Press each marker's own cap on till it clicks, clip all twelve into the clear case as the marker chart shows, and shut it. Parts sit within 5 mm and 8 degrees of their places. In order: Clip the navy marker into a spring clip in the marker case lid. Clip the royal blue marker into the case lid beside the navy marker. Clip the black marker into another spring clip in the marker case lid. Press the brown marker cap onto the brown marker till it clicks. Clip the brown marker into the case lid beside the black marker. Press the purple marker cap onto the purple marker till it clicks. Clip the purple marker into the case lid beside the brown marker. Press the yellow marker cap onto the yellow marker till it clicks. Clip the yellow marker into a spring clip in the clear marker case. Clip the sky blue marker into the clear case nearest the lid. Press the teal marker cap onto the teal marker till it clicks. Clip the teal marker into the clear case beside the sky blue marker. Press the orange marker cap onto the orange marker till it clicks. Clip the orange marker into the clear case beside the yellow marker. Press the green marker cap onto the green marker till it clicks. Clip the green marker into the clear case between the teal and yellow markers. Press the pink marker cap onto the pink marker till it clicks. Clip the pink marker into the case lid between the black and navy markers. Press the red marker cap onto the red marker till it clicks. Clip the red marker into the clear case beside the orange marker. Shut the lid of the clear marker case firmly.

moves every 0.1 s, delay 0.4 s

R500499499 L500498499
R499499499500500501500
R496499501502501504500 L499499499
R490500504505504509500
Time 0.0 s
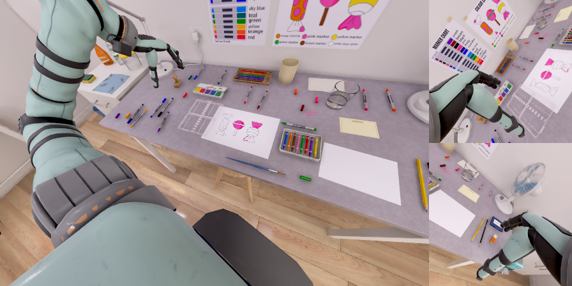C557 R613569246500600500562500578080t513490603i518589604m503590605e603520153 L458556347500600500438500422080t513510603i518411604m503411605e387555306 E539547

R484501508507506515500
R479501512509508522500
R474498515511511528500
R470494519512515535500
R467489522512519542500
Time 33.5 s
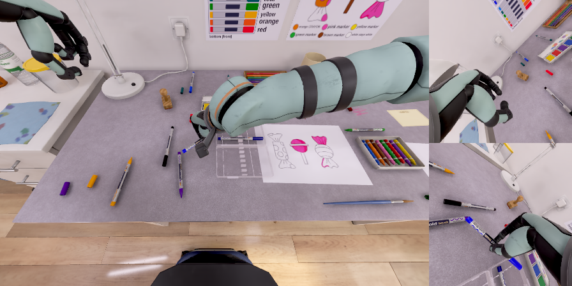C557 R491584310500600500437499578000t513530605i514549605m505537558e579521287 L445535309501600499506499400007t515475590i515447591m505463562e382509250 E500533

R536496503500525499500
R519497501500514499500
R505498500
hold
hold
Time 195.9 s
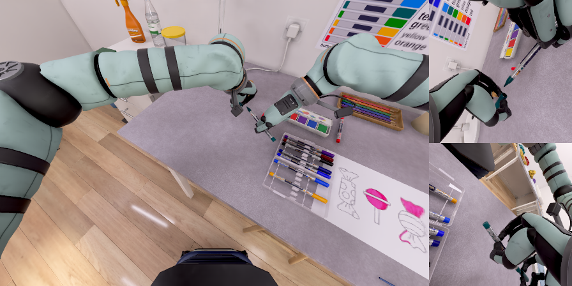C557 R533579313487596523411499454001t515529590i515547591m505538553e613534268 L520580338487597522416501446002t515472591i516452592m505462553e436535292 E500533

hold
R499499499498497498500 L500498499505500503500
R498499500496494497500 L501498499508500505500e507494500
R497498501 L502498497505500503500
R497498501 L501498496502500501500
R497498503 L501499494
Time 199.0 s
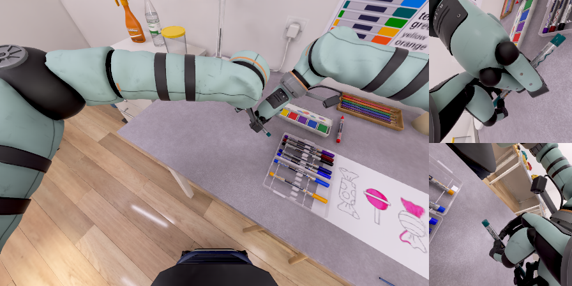C557 R531580318488597520415500448000t517531590i516547592m505537553e607535274 L522579334478593528429505429000t510468589i516452592m505462553e442530292 E500533

R498498501500503500500 L501499496499512502500
R498498501500503500500 L501499496499507501500
R499498501500499500500t501521486i505478481 L501499495500499500500
R499497501500496499500 L501499495501493499500
R498497501500497499500 L501499496501494499500t510479486
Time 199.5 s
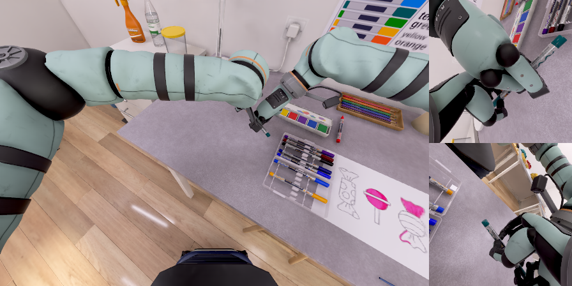C557 R530580318489597520413500450000t517531590i516547592m505537553e607535274 L522579334479593529425504433000t510468589i516452592m505462553e441531292 E500533

R498498501
hold
hold
R499498499500502501500e499498501 L500499497499505500500
R500498497500504501500 L499499499499508501500
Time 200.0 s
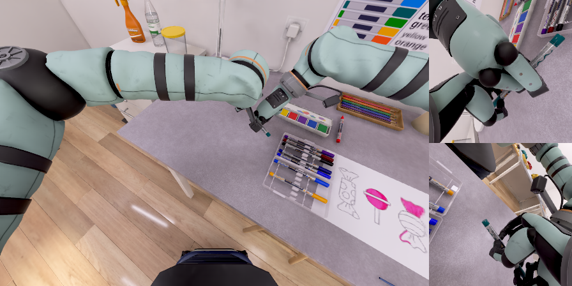C557 R530580318489597519414500448000t517531590i516547592m505537553e607535274 L522579334478593529427504432000t510468589i516452592m505462553e441531292 E500533

R501497496500505500500 L498498501499509501500
R501497496500505500500 L497498502499508501500
R500498496t501519488m500501499 L497499502500505501500t507481489i505520484
Rt502520487 Lt506479487i505521482
Rt503521486i506478479 Lt506479487
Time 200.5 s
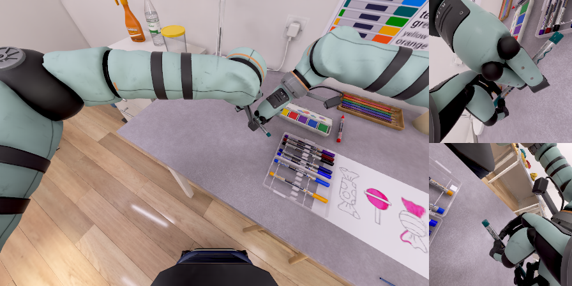C557 R531580317489597520413500451000t516531590i516547592m505537553e608534273 L522579334479593529423503436000t512469589i516452592m505462553e440531292 E500533

hold
Rt503519487i505479481 Lt504484491i504517487
Rt502516491i504482485 Lt501494498i501507497
Rt502512494i504485488 Lt500501500i500500501
Rt501509495i503487490 Lt500501500i500499500
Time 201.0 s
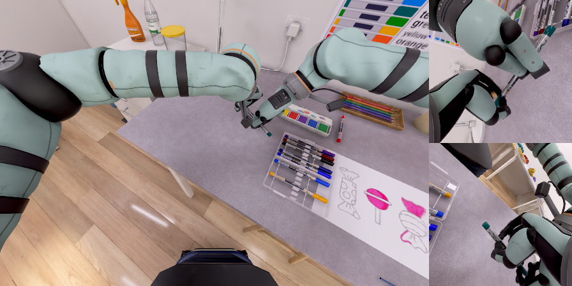C557 R531579317490597520411500455000t514531590i516546592m505538552e609534272 L522579334481593530418501443000t515469589i516452592m505462553e439532292 E500533

Rt501508496i502488491 Lt500501500i500498500
Rt501507497i502489492 Lt500501500i500498499
Rt501506498i502490493 Lt499505500i499493499m500500501
Rt501505498i501492494 Lt499507501i499492499m500501504
Rt500504499i500493495 Lt499507501i499495500m500502506
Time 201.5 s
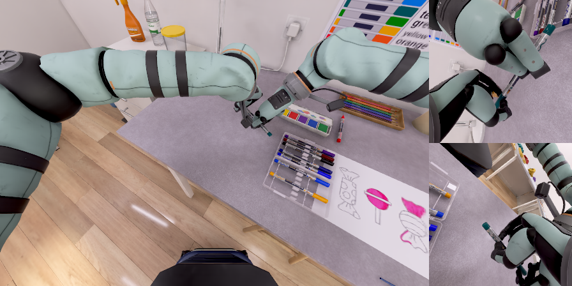C557 R531579316489597520411500455000t514530590i515546592m505538552e609534272 L522579334480593530418501443003t515472590i515451592m505462553e439532292 E500533

Rt500503499i499496497m500500501 Lt500503500m500501506
R500498498t500503499i498497498m500499502 L498498501m500500505
R506498496 L491498510t500498500m500500504
R513499494m500499502 L482498520t500498500
R515499493m500500502 L469499521e479503498
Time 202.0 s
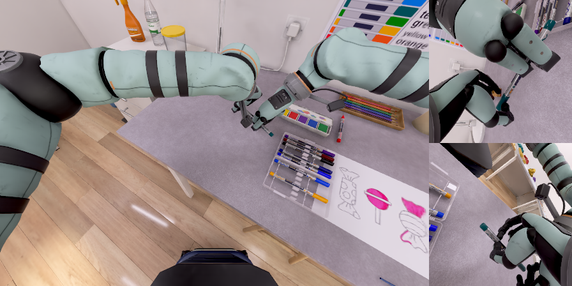C557 R531579316489597520411500455000t515529591i518546591m505538552e609533272 L521579335480593530418501443012t514479591i515444591m505463556e438532292 E500533

R513498493500502500500 L461499516
R500499492500513500500 L473498508
R487501492499524500500
R483501492499529500500
R482501492500530500500 L500498499
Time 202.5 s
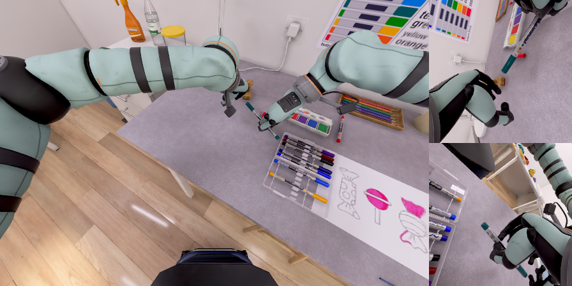C557 R537580314489597520411499455001t514528591i516547591m505537555e612534268 L511579343480593530418501443011t514478590i514444592m505464562e433533291 E500533

R481501492501530500500t501505498i501495498 L499498499
R480501491500530500500i501495497m500500499
R481500491500530500500t500506497i501494497m500500498
R481501492500530500500t500507497i501494496
R481501492500530501500i501493496
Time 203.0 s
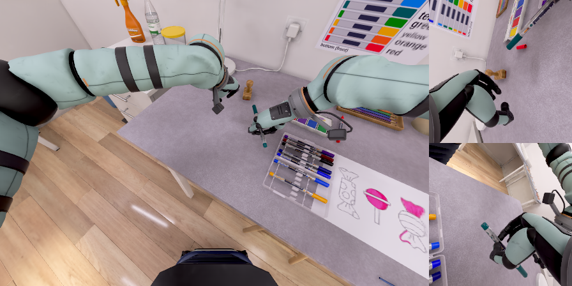C557 R531581311500597522400500501001t514528591i516546591m505537555e615530264 L507579345480593530418501443011t514478590i514444592m505464562e428533291 E500533

R481500492500531501500
R481500493501531500500m500501499e467490525
R481501493501530500500
R481501492500530501500
R481501492500531501500
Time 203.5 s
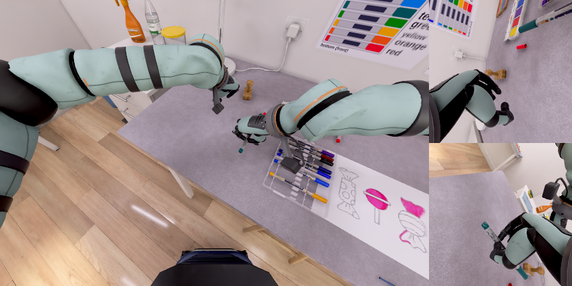C557 R521583306512598518417500555000t515529591i515546592m505537554e608525271 L507579345480593530418501442011t514478590i514444592m505464562e428533291 E500533

R481501492500531500500
R479500492500530500500
R473500492500529500500
R465500493500527500500
R454500495500518500500
